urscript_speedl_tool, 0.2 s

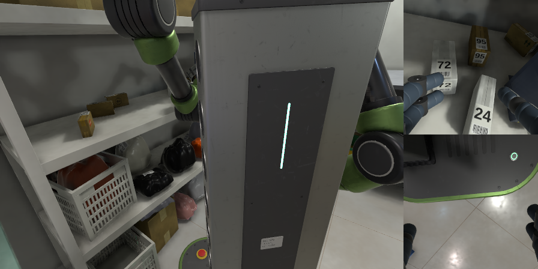R 316 669 520, 0 100 0, -11 0 99, 126, tips 0 -75 146, 12 74 147, -12 74 147. L -49 160 1187, -59 59 55, 62 -11 78, 63, tips 0 41 145, 12 -40 147, -12 -39 147. Base. Camera 1114, -2 41 91, 100 6 0

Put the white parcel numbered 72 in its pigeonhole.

speedl(in_tool([0.000, 0.000, 0.000, 0.00, 0.00, 0.00]), a=5) # right
rq_move(0) # right
set_thumb([0.000, 0.000, 0.000]) # right
set_index([0.000, 0.000, 0.000]) # right
set_middle([0.000, 0.000, 0.000]) # right
speedl(in_tool([0.026, -0.105, 0.118, -0.05, -0.20, -0.13]), a=5) # left
rq_move(126) # left
set_thumb([0.000, 0.000, 0.000]) # left
set_index([0.000, 0.000, 0.000]) # left
set_middle([0.000, 0.000, 0.000]) # left
set_base([0.000, 0.000, 0.00])
